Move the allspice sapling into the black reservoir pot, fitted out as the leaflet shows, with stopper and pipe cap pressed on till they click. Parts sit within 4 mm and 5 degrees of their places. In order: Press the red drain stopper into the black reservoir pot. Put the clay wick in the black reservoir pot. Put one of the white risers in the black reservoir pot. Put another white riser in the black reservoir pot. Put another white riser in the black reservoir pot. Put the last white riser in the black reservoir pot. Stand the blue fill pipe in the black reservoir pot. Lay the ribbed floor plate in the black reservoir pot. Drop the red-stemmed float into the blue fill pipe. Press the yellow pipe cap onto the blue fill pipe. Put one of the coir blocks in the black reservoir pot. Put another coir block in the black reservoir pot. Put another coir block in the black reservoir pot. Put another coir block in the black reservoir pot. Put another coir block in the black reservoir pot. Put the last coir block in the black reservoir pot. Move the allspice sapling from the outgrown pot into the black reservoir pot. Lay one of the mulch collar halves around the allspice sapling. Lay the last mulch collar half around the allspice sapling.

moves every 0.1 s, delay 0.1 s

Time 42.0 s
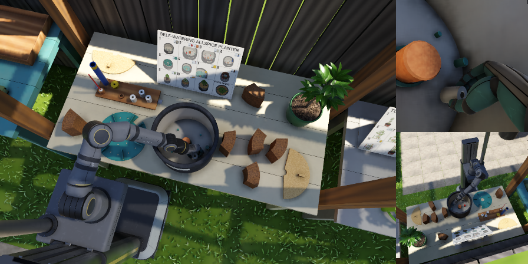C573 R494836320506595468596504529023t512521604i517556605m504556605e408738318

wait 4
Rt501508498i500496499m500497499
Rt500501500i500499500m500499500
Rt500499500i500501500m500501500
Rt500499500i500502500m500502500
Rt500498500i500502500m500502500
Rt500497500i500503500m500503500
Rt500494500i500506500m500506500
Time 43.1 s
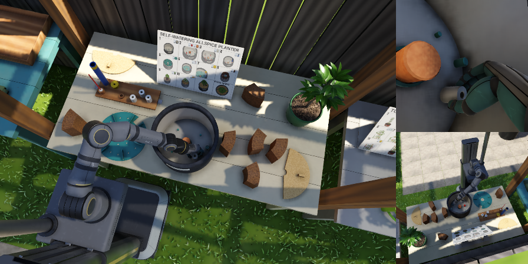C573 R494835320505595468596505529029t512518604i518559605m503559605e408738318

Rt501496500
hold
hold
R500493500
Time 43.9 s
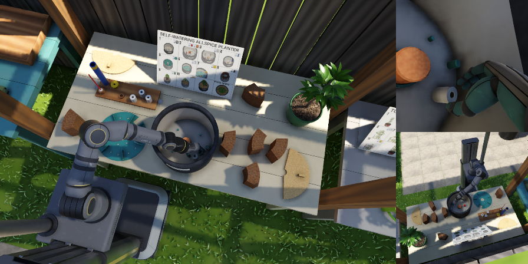C573 R494825320506595468595504529038t513514604i518564605m503565605e405731317

R498430502500498501500
R494430507502495502500i500502500
R489433514503491503500
R481440523505488504500
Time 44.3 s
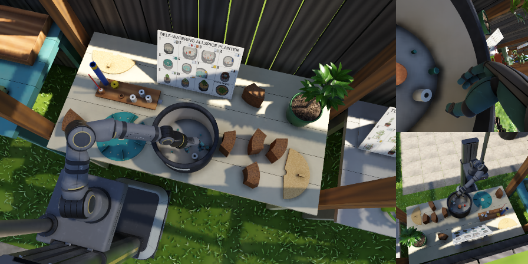C573 R492802322506595470594505534041t513513604i518566605m503567605e398718310

R472450534506485505500
R465462543506483506500e482474477
R461475549506483507500e485482482
R458485553506482508500e489488487
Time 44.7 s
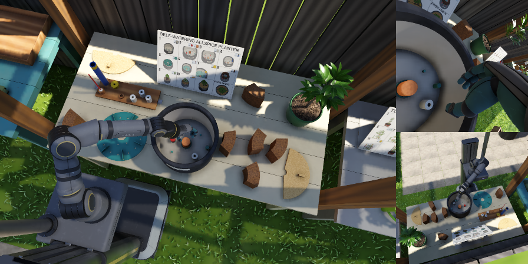C573 R481788335505597477586508551042t513512604i518566605m503567605e392708302

R457493555506482508500
R457496555506482508500
R456498556506482508500
R456498556505482509500
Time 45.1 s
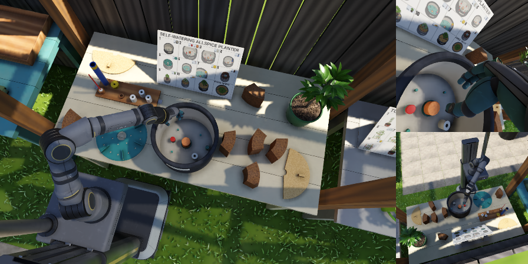C573 R467786353500599484573511568042t513512604i518566605m503567605e390706300

R457498556504482509500
R457498556504482509500
R457499556504482509500
R457502555504482510500
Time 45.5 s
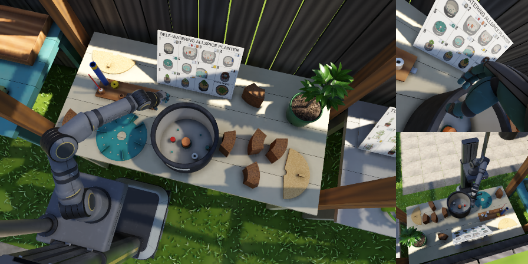C573 R452785372493599487556515582042t513512604i518566605m503567605e391708302

R457508555503482510500
R460519552502482510500e510527524
R464533547502483510500e512533527
R471547538502484509500
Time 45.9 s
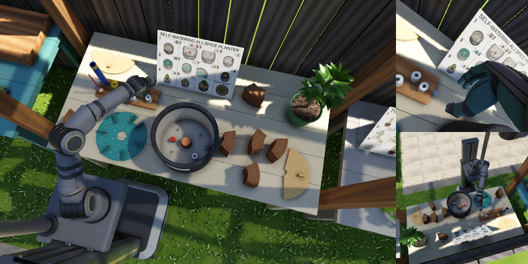C573 R437790389485598487536518592042t513512604i518566605m503567605e394716309

R480559528501487507500
R488566517501491505500
R494570509501495503500
R498566503
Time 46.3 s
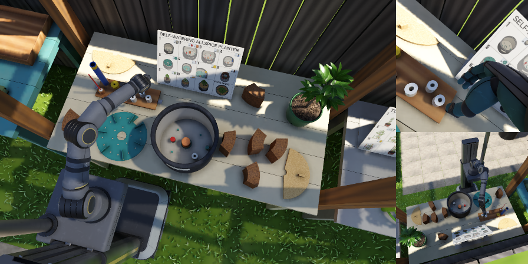C573 R431810396480597485523520595042t513512604i518566605m503567605e400729317

R500556500
R501540499
R501522499
hold
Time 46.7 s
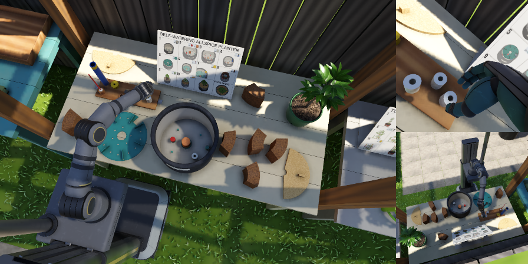C573 R431826397479597485522519596042t513512604i518566605m503567605e403737319

hold
hold
hold
R500510500
R501520500500499501500
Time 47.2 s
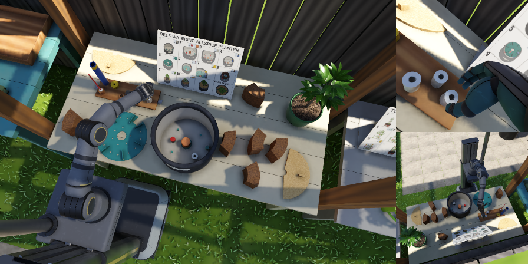C573 R431826396479597486523519596042t513512604i518566605m503567605e403737319

R501526500
R501523500t500503500i500497500m500497500
R500516500t500506500i500495500m500495500
R500509500m500495500
